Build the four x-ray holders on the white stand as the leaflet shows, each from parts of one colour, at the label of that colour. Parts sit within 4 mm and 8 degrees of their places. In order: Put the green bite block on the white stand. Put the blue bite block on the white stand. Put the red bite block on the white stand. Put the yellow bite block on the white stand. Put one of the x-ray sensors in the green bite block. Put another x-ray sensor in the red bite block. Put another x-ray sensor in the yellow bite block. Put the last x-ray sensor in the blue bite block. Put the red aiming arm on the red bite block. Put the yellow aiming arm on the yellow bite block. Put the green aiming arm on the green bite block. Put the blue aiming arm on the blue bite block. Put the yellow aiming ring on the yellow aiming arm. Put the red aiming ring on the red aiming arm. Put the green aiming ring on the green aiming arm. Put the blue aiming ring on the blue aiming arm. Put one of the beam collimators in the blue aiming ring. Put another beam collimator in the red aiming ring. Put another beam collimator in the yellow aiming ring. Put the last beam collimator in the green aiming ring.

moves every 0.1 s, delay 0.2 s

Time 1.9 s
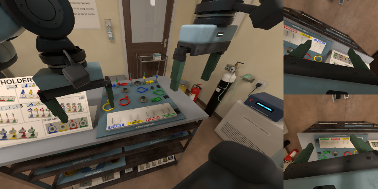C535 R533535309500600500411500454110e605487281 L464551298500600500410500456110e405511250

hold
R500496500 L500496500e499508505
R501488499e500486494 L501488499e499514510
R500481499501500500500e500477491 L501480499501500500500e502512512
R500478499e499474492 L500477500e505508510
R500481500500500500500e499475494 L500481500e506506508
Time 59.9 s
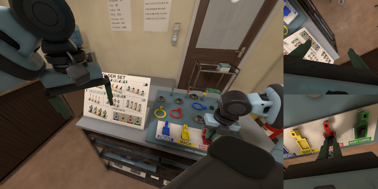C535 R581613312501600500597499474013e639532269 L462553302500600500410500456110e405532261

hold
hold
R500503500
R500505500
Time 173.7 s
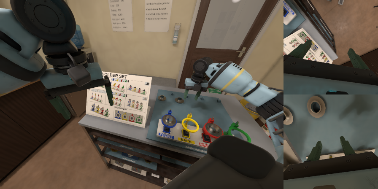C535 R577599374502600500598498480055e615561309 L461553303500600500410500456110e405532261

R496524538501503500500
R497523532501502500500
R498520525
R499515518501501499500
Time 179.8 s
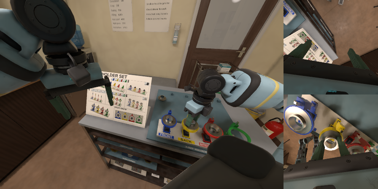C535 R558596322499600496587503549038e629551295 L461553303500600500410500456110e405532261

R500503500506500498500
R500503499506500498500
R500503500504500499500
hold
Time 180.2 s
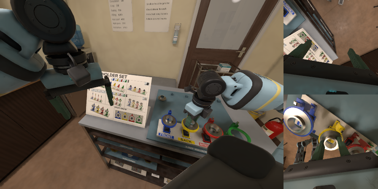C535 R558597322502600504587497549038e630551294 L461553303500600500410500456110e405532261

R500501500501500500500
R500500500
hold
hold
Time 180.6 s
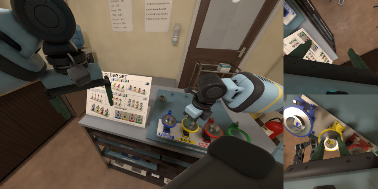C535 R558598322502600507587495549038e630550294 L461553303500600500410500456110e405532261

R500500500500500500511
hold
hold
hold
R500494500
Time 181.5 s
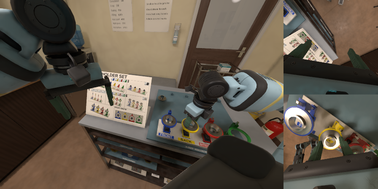C535 R558592322502600507587495549049e629551295 L461553303500600500410500456110e405532261

R491495545499507500500e476514527
R490504549499508500500e476513525
R489507549499509500500
R489510549499510500500e474509522
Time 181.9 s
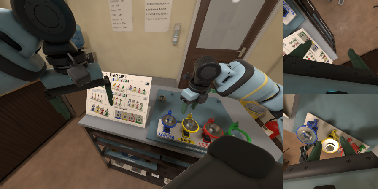C535 R555587338502600505591496541055e619556306 L461553303500600500410500456110e405532261

R490513549499511500500e474504520
R490514549500511500500e473504519
R490516549500511501500
R490519548500510501500
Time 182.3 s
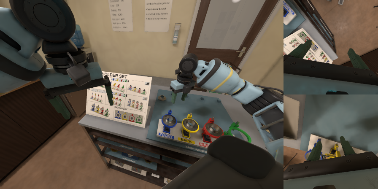C535 R551591360502600502596497526055e607560316 L461553303500600500410500456110e405532261

R490520547500509500500
R490522546500509500500
R490525546501508501500
R491526542501507500500
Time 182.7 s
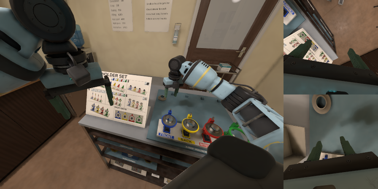C535 R547599381502600500599498512055e591562324 L461553303500600500410500456110e405532261

R492525537501506500500
R494522529501504500500
R496517521501502500500
R498512513
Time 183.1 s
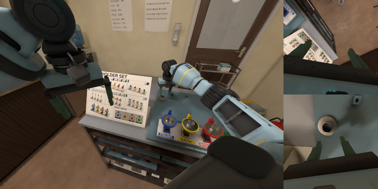C535 R543610398501600499600499502055e572562329 L461553303500600500410500456110e405532261

R500505506
hold
R501500501
hold
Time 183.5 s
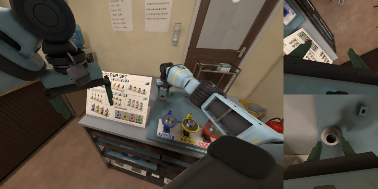C535 R542614402501600499600499501055e566561330 L461553303500600500410500456110e405532261

hold
R501504500500501500500
R501508500
R501511500
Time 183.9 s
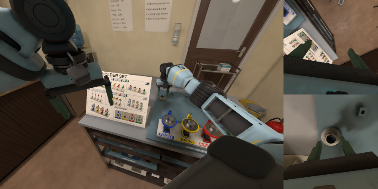C535 R542615403501600500600499500055e566561330 L461553303500600500410500456110e405532261

R500512500
R500510500
R499507500
R499504500
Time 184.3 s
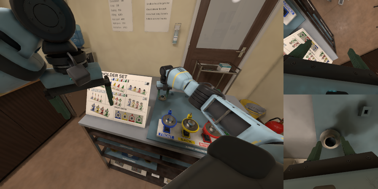C535 R543619403501600500600499500055e566564329 L461553303500600500410500456110e405532261

R500502500
hold
R500500500500500500476
hold
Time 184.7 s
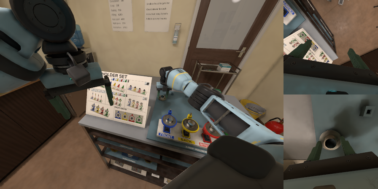C535 R543620403501600500600499500055e566564329 L461553303500600500410500456110e405532261

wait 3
R500500500500500500492
hold
hold
R501488499
R502475496
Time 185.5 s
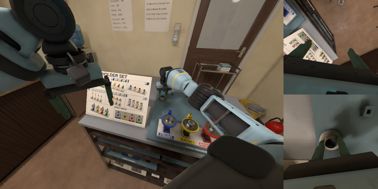C535 R542620403501600500600499500038e565564329 L461553303500600500410500456110e405532261

R508467488
R515465479e542494494
R522467471
R525471464
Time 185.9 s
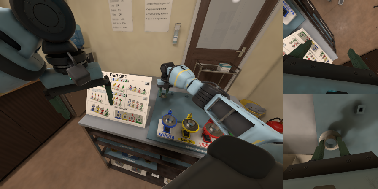C535 R545609399501600500600499500038e578561328 L461553303501600500410501456110e406532261

R527476461
R528479459498500500500
R529482458
R529483458
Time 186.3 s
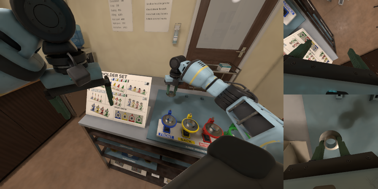C535 R555597383501600500600499500038e599561320 L461553303501600500410501456110e405532261

R530485457498500501500
R530487457
R530489456
R530489456498500500500
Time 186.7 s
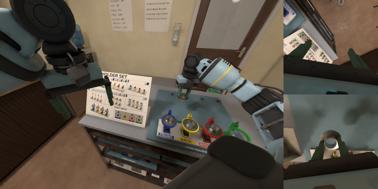C535 R568590364501600499600499500038e618557307 L461553303501600500410501456110e405532261

R530490456
R530491457
R530492456e527472449
R530493456498500501500
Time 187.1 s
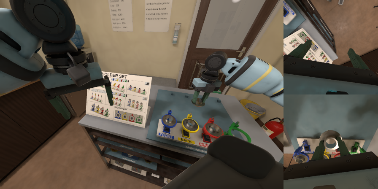C535 R581586345501600498600499500038e633545288 L461553303501600500410501456110e405532261

R530495456
R530496456
R530497456
R530500457
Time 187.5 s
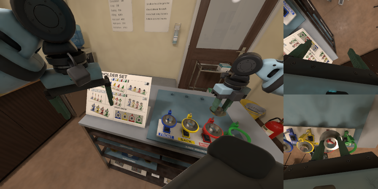C535 R594583326500600496600500500038e641534263 L461553303501600500410501456110e405532261

R523509467499500500500e500494455
R515520479e500502471
R508524490
R503521497
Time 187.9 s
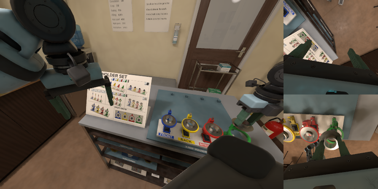C535 R605586309500600496600500500038e642531243 L461553303501600500410501456110e405533262

R500512500
R500504500
hold
hold
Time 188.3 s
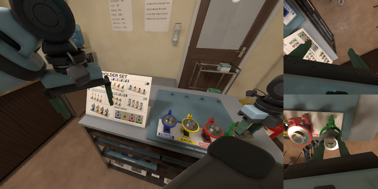C535 R607593307500600495600500500038e642531241 L461553303500600500410500456110e405532261

hold
R500501501
R500503501
R500504501499500501500
R500505501
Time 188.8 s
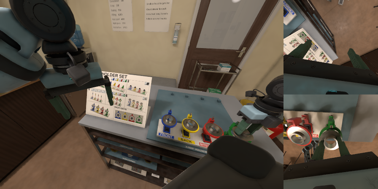C535 R607594307500600495600500500038e642531242 L461553303500600500410500456110e405532261

R500505501500500500500
R500503501502500499500
R500502501503500499500
R500502500505500499500
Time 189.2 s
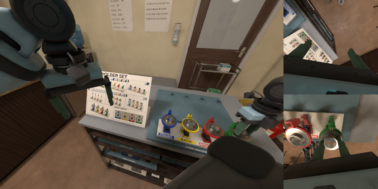C535 R607596308500600496600500500038e642531242 L461553303500600500410500456110e405532261

R500503500506500498500
R500503500506500498500
R500503500505500499500
hold
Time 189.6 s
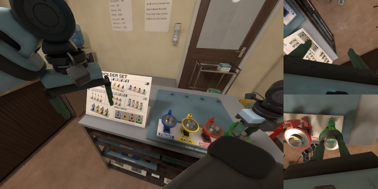C535 R607597308502600504600498500038e641531239 L461553303500600500410500456110e405532261

hold
R500500500
hold
R500500500500500500511
hold
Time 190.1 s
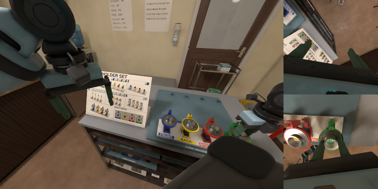C535 R607597308502600506600498500038e641531237 L461553303500600500410500456110e405532261

hold
hold
R500497500500500500526
R500489500
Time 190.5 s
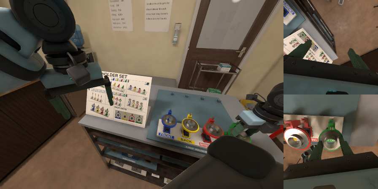C535 R607597308502600506600498500049e641531237 L461553303500600500410500456110e405532261

R501479500
R501469501499500501500e499499501
R503464503497500501500e501499505
R505469507496500501500e501498511
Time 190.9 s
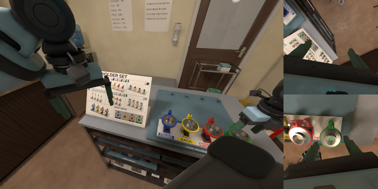C535 R607588308502600505600498500075e641530237 L461553303500600500410500456110e405532261

R507477510496500501500
R508486510497500501500
R507494508
hold
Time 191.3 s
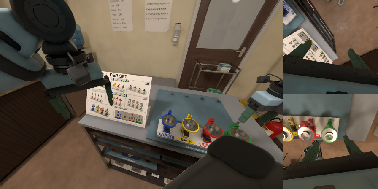C535 R610578312500600500600500500075e641529241 L461553303500600500410500456110e405532261

R501500502500500500500
R500500501
hold
hold
